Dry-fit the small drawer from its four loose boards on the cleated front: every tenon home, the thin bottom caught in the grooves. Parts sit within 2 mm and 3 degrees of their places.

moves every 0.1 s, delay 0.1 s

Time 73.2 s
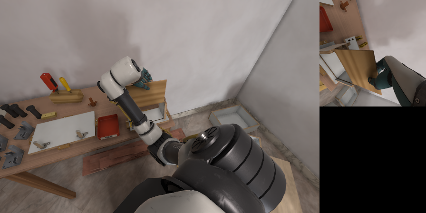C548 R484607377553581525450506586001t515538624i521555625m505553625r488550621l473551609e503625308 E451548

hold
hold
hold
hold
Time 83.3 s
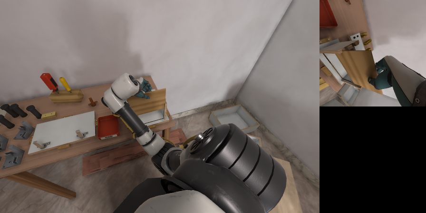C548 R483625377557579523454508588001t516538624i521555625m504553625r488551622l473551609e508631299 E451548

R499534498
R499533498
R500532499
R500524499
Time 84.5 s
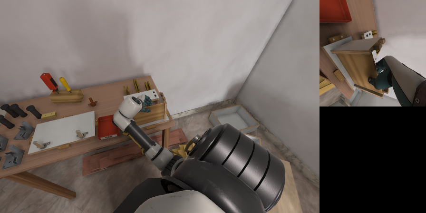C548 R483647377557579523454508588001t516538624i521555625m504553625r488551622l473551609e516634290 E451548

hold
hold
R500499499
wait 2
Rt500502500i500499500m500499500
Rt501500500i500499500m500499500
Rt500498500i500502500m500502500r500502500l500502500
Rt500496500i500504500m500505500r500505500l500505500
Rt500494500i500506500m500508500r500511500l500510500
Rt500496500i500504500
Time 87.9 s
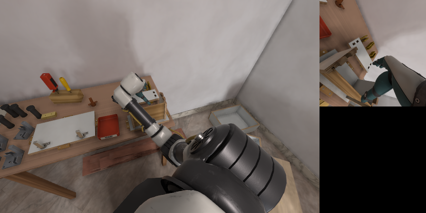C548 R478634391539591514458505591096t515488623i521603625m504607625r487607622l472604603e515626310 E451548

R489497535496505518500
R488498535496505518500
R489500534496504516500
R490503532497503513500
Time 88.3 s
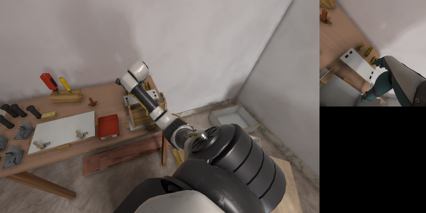C548 R471635408513599504464501593096t515488623i521604625m504607625r487607622l472603603e517616325 E451548

R491510529498502510500
R491516525499501507500
R491521521
R492521517501500501500
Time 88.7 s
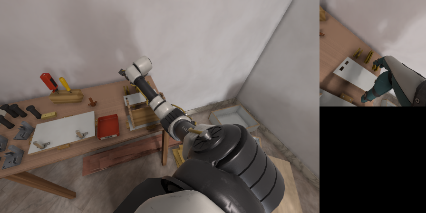C548 R467640421500600499467501594096t515488623i521604625m504607625r487607622l472603603e512610330 E451548

R495517512
R497510506
R499504501
hold
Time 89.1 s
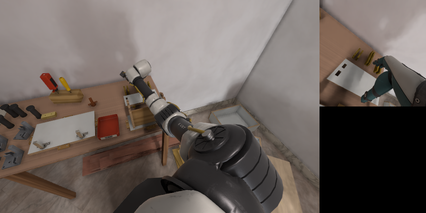C548 R465647425500600500467500594096t515488623i521604625m504607625r487607622l472603603e508608330 E451548

hold
hold
R499498499
hold
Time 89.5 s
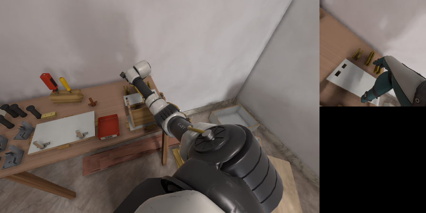C548 R465647426500600500467500594096t515488623i521604625m504607625r487607622l472603603e508608331 E451548

Rt500498500i500504499
Rt500492497i500511495m500506497r500503499l499502499
Rt498485492i500516491m500513492r500509495l499507496
Rt500481487i500518487m500518487r500516490l498513491
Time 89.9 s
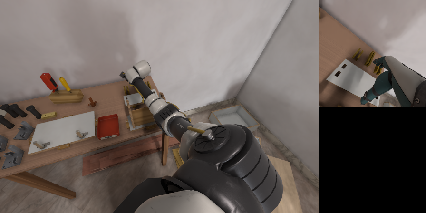C548 R465647426500600500467500594096t515483621i521612622m504610623r487609621l472604602e508608331 E451548

Rt503484487i500515487m500517487r500516488l499515488
Rt503491491m500511491l498515486
Rt500496496r500508493
Rt497499498r500506495l499506493
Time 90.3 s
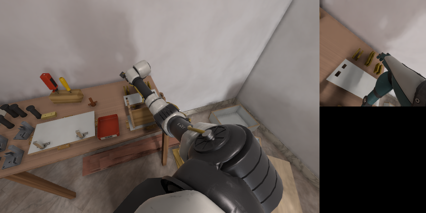C548 R465647426500600500467500594096t517464607i521629607m504630609r487627608l470622587e508608331 E451548

Rt498502501i500498502m500498502r500499501l501499501
R500501498t500509508i500488510m500488510r500488510l502489511
R500505498t500511510
R500513498t500510508i500487509m500488509r500489508l501495505
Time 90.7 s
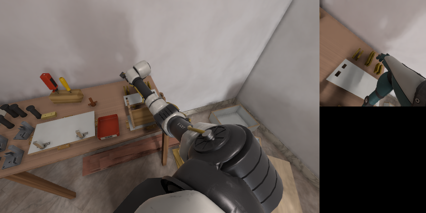C548 R465648426500600500467500594096t515469612i521623613m504623615r487622612l471616593e508608330 E451548

R501521499t500508505i500494504m500494504l500497502
R501529499i500496503m500496503
R500534499t500501500i500499500m500499500
R500534498t500493495i500499500m500499500
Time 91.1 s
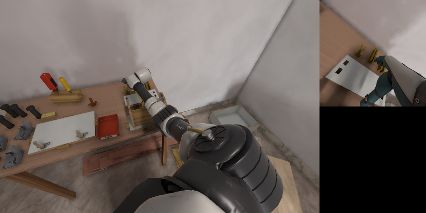C548 R465661426500600500467500594096t515479618i521614620m504614621r487615618l472611597e506609329 E451548

R500530498t500499500i500497502m500497502r500497501l500498502
R501522498t500504502m500495503r500494503l500494504
R500513498t500505502i500496503m500495503l500495504
R500505498t500504501i500494503m500495502r500496503l500496503
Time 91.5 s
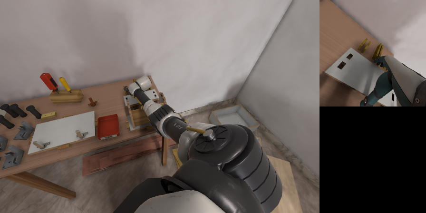C548 R465672426500600500466500594096t515480619i521611622m504610624r487609620l472607601e502607329 E451548

Rt500503502i500493503m500495502r500496502l500497502
Rt500503502i500494502m500495501r500495501l500496503
Rt500504503m500496501r500494500
Rt500505503i500502499m500495500l500498501
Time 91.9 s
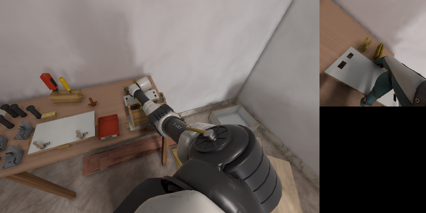C548 R465672426500600500467500594096t515483621i521603625m504604625r488603622l472602604e502607329 E451548

Rt500506503i500504499m500495500r500496500l500496502
Rt500504501m500496500r500495500l500495502
Rt500507502i500499500m500499500r500499500l500501500
Rt500516504i500494501m500497500r500499500
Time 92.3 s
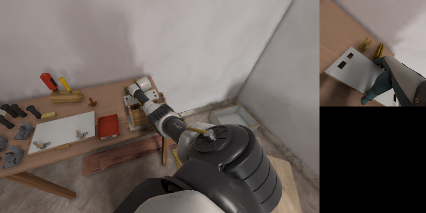C548 R465672426500600500466500594096t515485622i521607624m504601625r487600621l473595607e502607330 E451548

Rt500524505i500490502m500495500r500497501
Rt500524505i500492502m500492501
Rt499526505i500488504m500486501r501494501l500498501
Rt499523504i500487504m500485500
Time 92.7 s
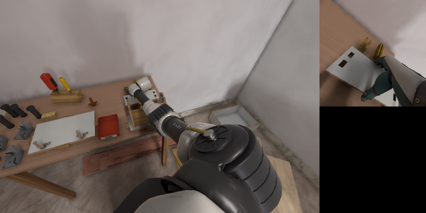C548 R465672426500600500467500594096t516491624i521604624m504603625r487602621l473598606e502607330 E451548

R500496498t498523504
R501493498t498525504m501488500
R501486498
R500478498
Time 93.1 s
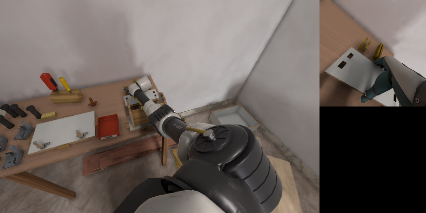C548 R465671426500600500467500594096t515488623i521603625m504601625r488601622l473596607e503607329 E451548

R500470496
R502465493
R504460490
R505455488
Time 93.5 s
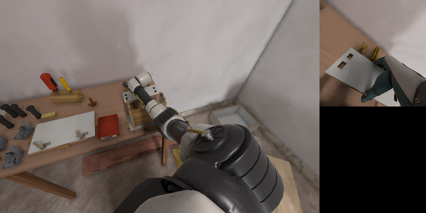C548 R466657423500600500467500594096t515489623i521603625m504601625r488601621l473596607e509612327 E451548

R505450486
R505448484
R505451481
R507456477
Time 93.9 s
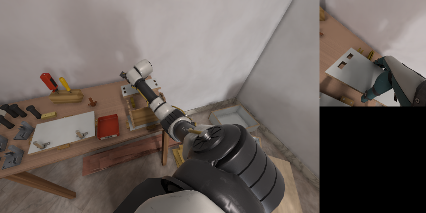C548 R468640418500600501467499594096t515489623i521603625m504601625r488601621l473596607e515613328 E451548

R510466470
R513477463
R515488456i499489503r500495501
R516494452
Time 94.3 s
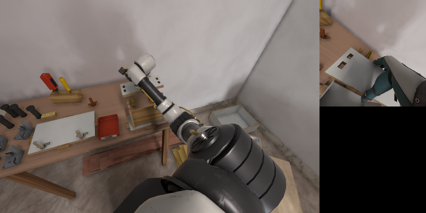C548 R473628403500600501467499594096t515489623i521604625m504601625r488601621l473596607e528616325 E451548

R515497456
R513499462
R508500474
R504500484
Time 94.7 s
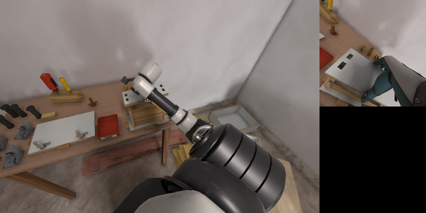C548 R479628388500600501467499594096t515488623i521603625m504600625r487601622l473596607e542619320 E451548

R501502493
R500505497
R500505499
R500503499
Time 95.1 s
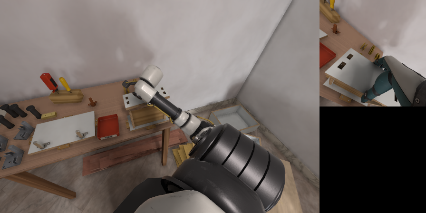C548 R479630386500600500467500594096t515488623i521603625m504600625r487601622l473596607e544619318 E451548

hold
hold
R499498499
hold
hold
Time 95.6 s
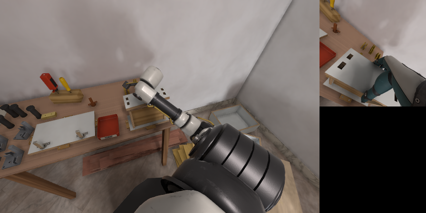C548 R479631386500600500467500594096t514488623i521603625m504600625r487601622l473596607e544619318 E451548

hold
Rt498524504
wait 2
R499499499500500501500
R499500499500500502500
R500501499500500503500
R500501499499500504500
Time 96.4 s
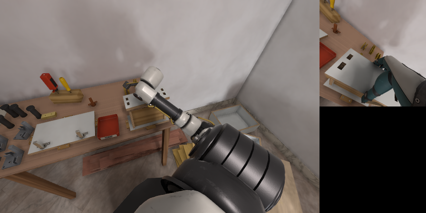C548 R479631386499600500467500594096t514488623i521603625m504600625r487600622l473596607e545619318 E451548

R500502499
R499501499500500502500t500525504i498490502
R499502499
R499503499
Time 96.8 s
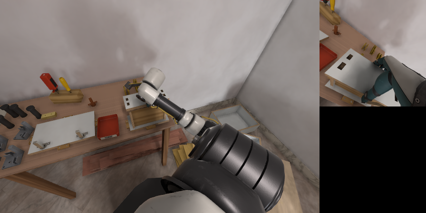C548 R479633386494600499467499594096t514488623i521603625m504600626r487600622l473596607e549618318 E451548

R499503499
R500503498
hold
hold
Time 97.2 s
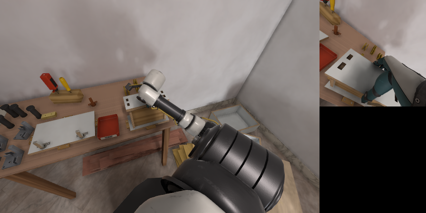C548 R479635386494600500467498594096t514488623i520603625m504599626r487600622l473596607e549618317 E451548

hold
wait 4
R500499498
R500501498
R500503498t501525505i500490503
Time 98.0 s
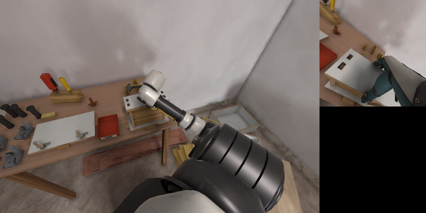C548 R479635386494600500467498594096t514488623i520603625m504599626r487600622l473596607e549618317 E451548

R500505498
R500506498
R499506498
R499505498
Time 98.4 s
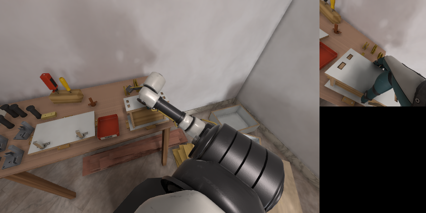C548 R479637386494600500466498594096t515487623i521603625m504600625r487600622l473596607e549619316 E451548

hold
R500505499
hold
R500504499
R500503499
R499501499
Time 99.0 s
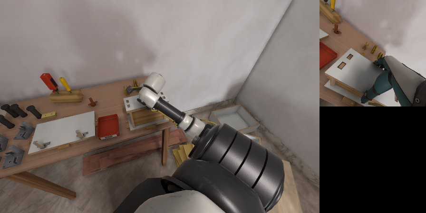C548 R479638387494600500466498594096t515487623i521603625m504600625r487600622l473596607e548620316 E451548

R499499499
R499498499t500525505i499491503
hold
hold
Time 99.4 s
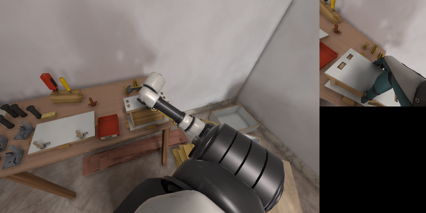C548 R479637386494600499466499594096t515487623i521602625m504600625r487600622l473596607e548619316 E451548

hold
R499498499
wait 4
Rt500512503i500496501m500494500r500498500
Rt499500500i500499500m500499500r500500501
Rt500498499i500502499m500502500r500502500l500502499
Rt500496498i500504499m500504500r500504500l500504498
Rt500491495i500511495m500513496r500512496l499511494
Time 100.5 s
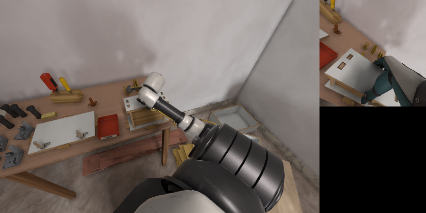C548 R479637386494600499467499594096t515485622i521604625m504602625r487602622l473596606e548620316 E451548

Rt500492495i500510495m500514495r500513495l499516490
Rt500496497i500509495m500509496
Rt501500499
R499497499t499502500r500501499
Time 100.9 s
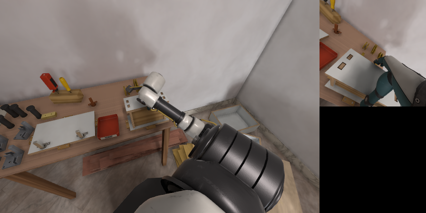C548 R479637386494600499467499594096t515477617i521612621m504615621r487615617l472611598e548620316 E451548

R499494500t499501500
R498487503t501500500
R497479505
R496471507t501500500
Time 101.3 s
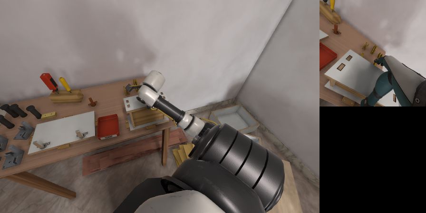C548 R479635387494600499467499594096t514479618i521614621m504615620r487615617l472611597e548619317 E451548

R495465509
R495464510
R496469508
R497476506
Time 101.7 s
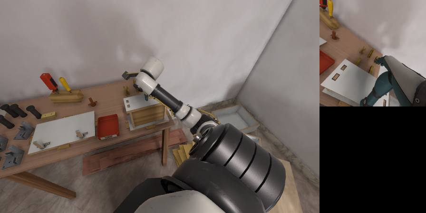C548 R477621391494600499467499594096t516479618i521614621m504615620r487615617l472611597e542613326 E451548

R498483504
R499490501
hold
hold
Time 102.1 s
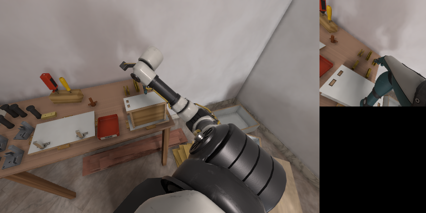C548 R476615393494600499467499594096t516479618i521614621m504615620r487615617l472611597e540611328 E451548

hold
hold
hold
hold
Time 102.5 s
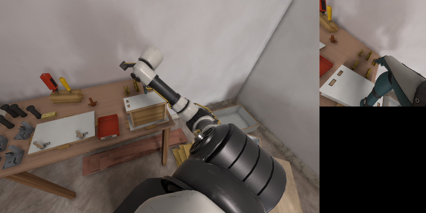C548 R476615393494600499467499594096t516479618i521614621m504615620r487615617l472611597e540612328 E451548

hold
hold
hold
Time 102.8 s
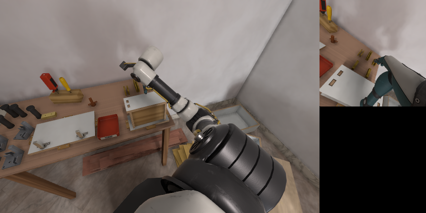C548 R476615393494600499467499594096t516479618i521614621m504615620r487615617l472611597e540612328 E451548

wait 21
Ri500503498
hold
hold
Ri501504497
Ri501504497
hold
Ri500504497
done
